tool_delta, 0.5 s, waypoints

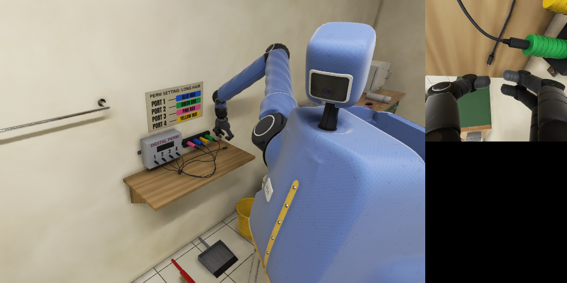R 108 804 1654, 14 92 38, -76 -14 63, 20, tips 0 -22 159, 15 21 160, -15 20 160. Base. Camera 1778, 2 45 89, 100 -3 0

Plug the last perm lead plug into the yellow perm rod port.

R535483583522531520499t500500500i500501500m500500500 B500500500
